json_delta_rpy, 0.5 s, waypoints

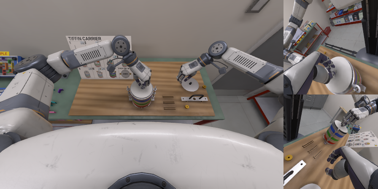R 473 -268 143, 0 0 -100, -20 98 0, 19, tips 15 30 124, 24 64 125, 7 64 125, -10 40 66, -21 39 59. L 395 0 206, 0 0 -100, 49 87 0, 5, tips 15 -35 124, 24 -59 126, 6 -51 125, -10 -43 56, -22 -42 51. Base. Head 0 63. Camera 113 0 648, 45 0 -89, 0 -100 0

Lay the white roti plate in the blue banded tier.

{"right": {"grip": 0.21, "thumb": {"thumb_x": -0.3, "thumb_y": 0.1, "thumb_z": 0.0}, "index": {"index_x": 0.0, "index_y": 0.6, "index_z": 0.1}, "middle": {"middle_x": 0.0, "middle_y": -0.1, "middle_z": 0.0}, "ring": {"ring_x": -0.1, "ring_y": -0.1, "ring_z": -0.1}, "little": {"little_x": -0.5, "little_y": 0.0, "little_z": -0.6}}, "left": {"position": {"x": 3.3, "y": 0.4, "z": -11.7}, "rotation": {"roll": -1.4, "pitch": 1.7, "yaw": -0.1}, "grip": 0.00, "thumb": {"thumb_x": 1.7, "thumb_y": -13.9, "thumb_z": -4.9}, "index": {"index_x": -2.2, "index_y": 11.2, "index_z": -4.0}, "middle": {"middle_x": -0.1, "middle_y": 3.0, "middle_z": -1.3}, "ring": {"ring_x": -0.1, "ring_y": 0.2, "ring_z": -0.1}, "little": {"little_x": 0.5, "little_y": 0.4, "little_z": 0.0}}, "base": {"forward": 0.0, "left": -0.1, "turn_left": 0.0}}
